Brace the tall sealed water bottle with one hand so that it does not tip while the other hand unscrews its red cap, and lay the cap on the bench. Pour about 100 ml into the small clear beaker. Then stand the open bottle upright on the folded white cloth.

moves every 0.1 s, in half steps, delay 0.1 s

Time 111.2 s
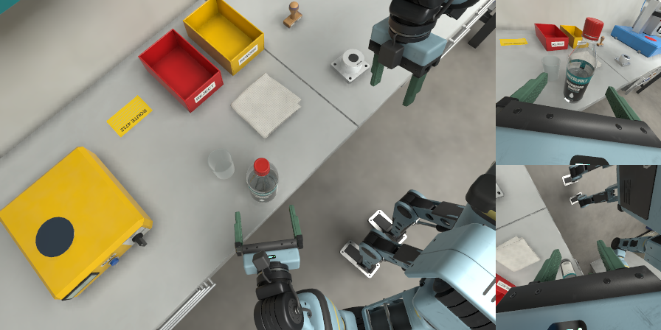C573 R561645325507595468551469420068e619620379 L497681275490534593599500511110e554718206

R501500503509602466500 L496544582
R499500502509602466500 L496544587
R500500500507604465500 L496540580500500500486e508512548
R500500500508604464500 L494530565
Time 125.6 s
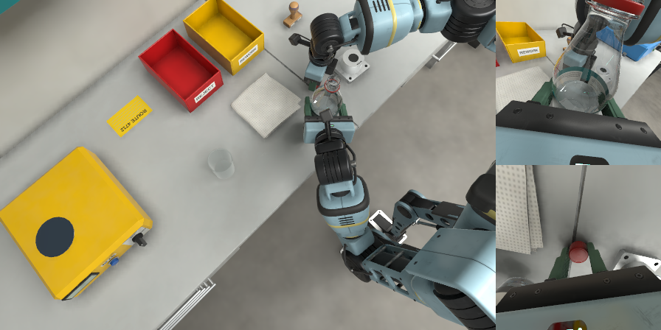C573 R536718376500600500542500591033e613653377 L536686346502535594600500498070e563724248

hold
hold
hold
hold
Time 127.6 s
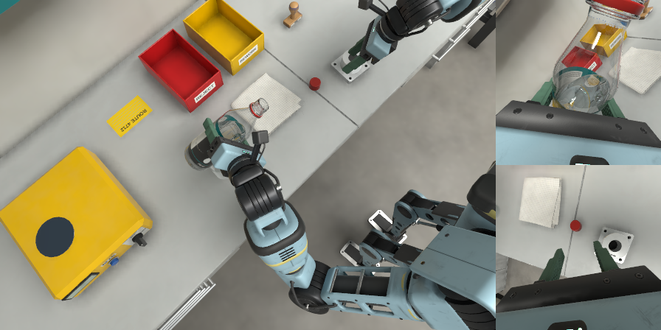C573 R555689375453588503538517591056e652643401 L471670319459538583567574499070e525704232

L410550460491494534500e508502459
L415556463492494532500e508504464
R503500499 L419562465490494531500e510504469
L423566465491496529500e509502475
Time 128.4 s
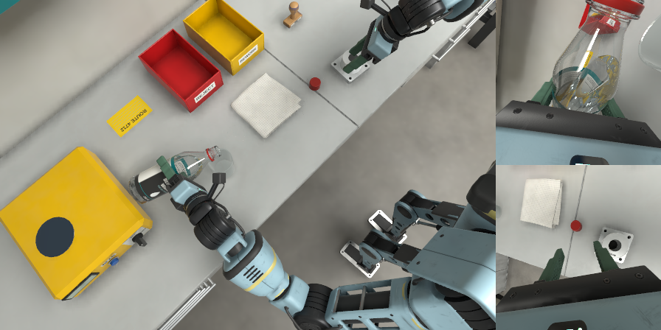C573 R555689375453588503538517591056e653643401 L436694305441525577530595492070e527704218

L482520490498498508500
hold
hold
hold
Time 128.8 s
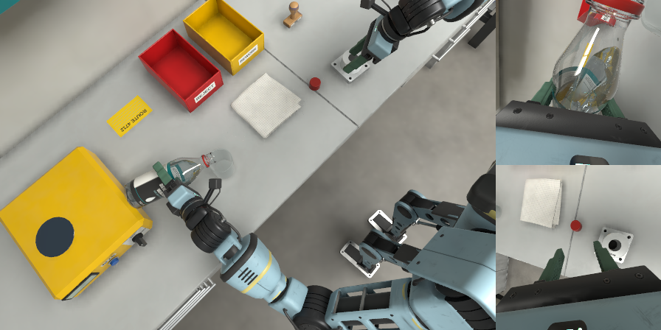C573 R555689375453588503538517591056e653643401 L433698304439523576525596491070e526704217

hold
hold
R500500500
hold
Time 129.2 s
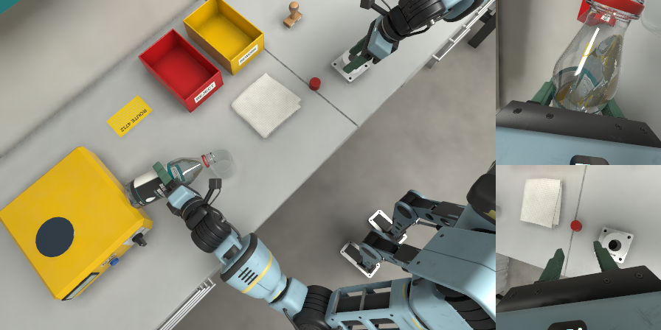C573 R555689375453588503538517591056e653643401 L433698304439523575525596491070e526704217

hold
L500498500499500502500
hold
hold
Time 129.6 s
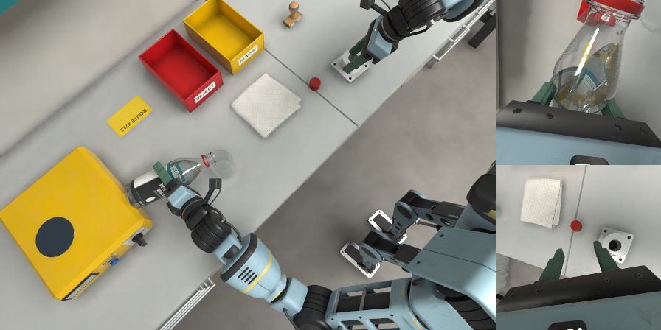C573 R555689375453588503538517591056e653643401 L433698304439523575525596491070e526704217

hold
hold
hold
hold
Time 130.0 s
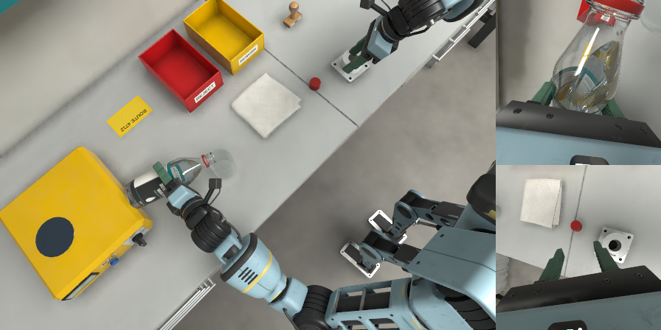C573 R555689375453588503538517591056e653643401 L433698304439523575525596491070e526704217

hold
hold
L500484500496500512500
L498472499491500520500
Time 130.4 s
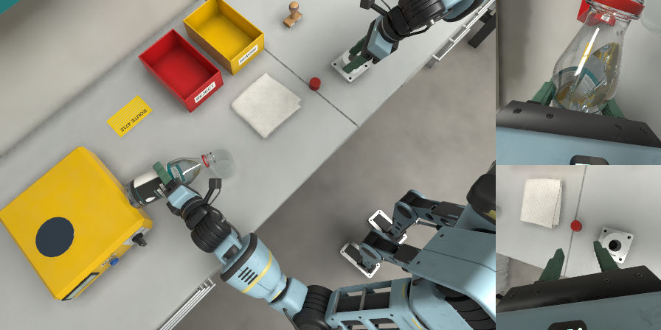C573 R555689375453588503538517591056e653643401 L433698304438523575525597491070e526704217

L500472500490500522500
L500476500492500519500
L501482498494500515500
L501486498497500510500
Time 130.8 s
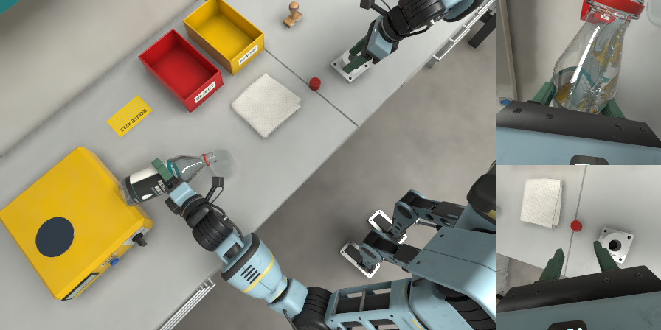C573 R555689375453588503538517591056e653643401 L432692304435518574510598485070e526703216

hold
hold
hold
hold
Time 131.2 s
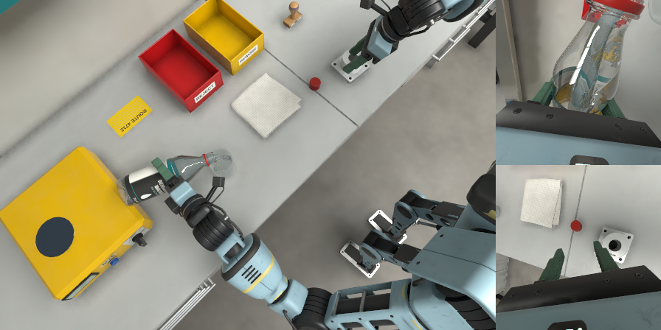C573 R555689375453588503538517591056e653643401 L433692304435517574507598484070e526703216

hold
hold
hold
hold
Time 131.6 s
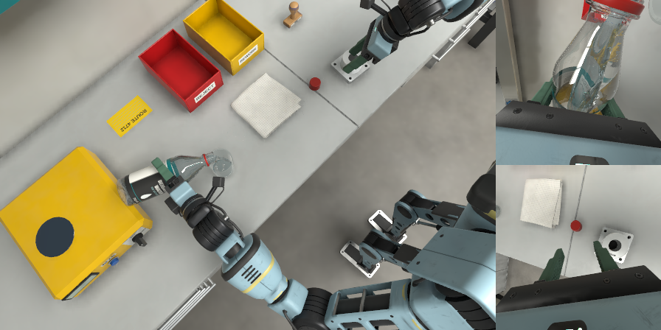C573 R555689375453588503538517591056e653643401 L433692304435517574508598484070e526703216

hold
hold
hold
hold
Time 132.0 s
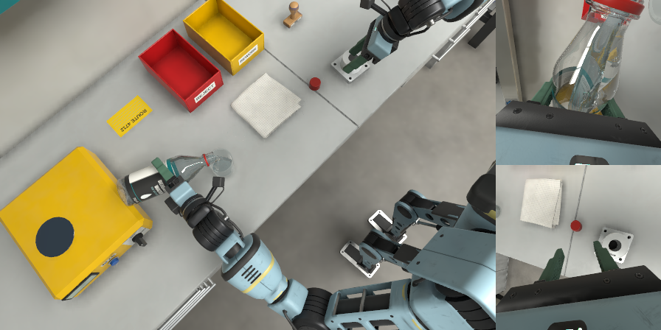C573 R555689375453588503538517591056e653643401 L433692304435517574508598484070e526703216

hold
hold
hold
hold
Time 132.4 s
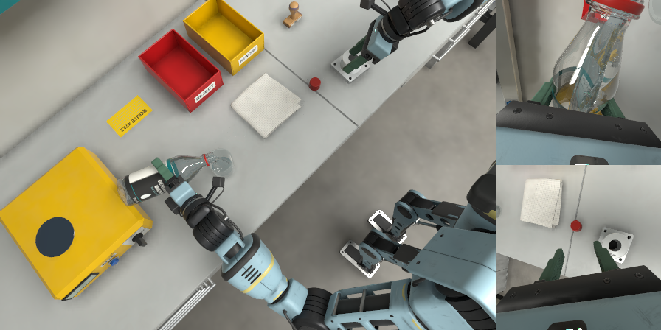C573 R555689375453588503538517591056e653643401 L433692304435517574508598484070e526703216

hold
hold
L500506500503500495500
L500514500505500487500
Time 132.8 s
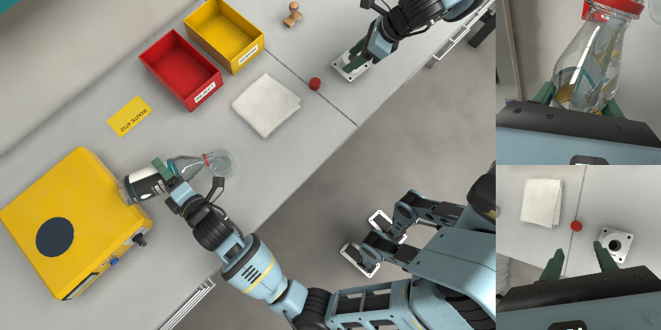C573 R555689375453588503538517591056e653643401 L433692304435517574508598485070e526703216

L502524501506500481500
L504526502510500478500
L502518501506500485500
hold
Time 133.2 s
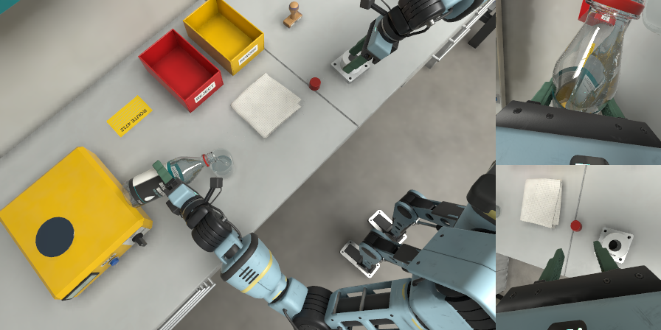C573 R555689375453588503538517591056e653643401 L433697304438522575523597490070e526703216

hold
hold
hold
hold
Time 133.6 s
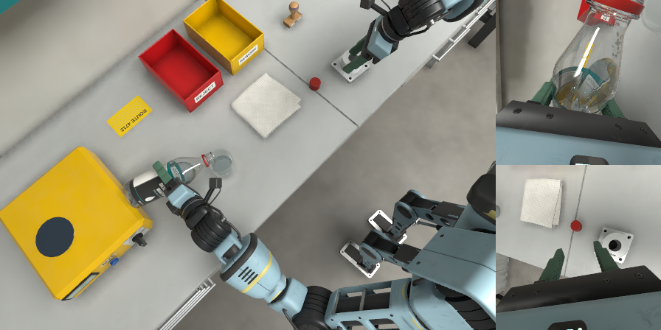C573 R555689375453588503538517591056e653643401 L433697304438523575523597490070e526703217

hold
hold
hold
hold
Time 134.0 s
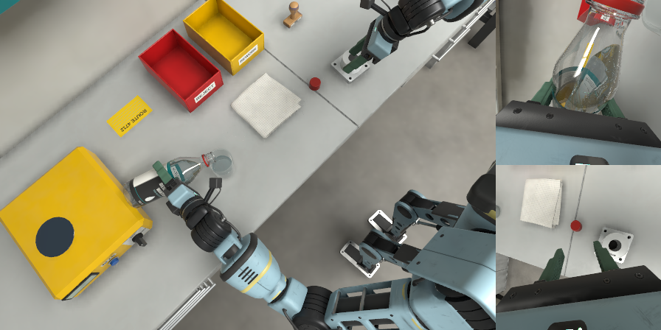C573 R555689375453588503538517591056e653643401 L433697304438523575523597490070e526703217

hold
hold
hold
hold
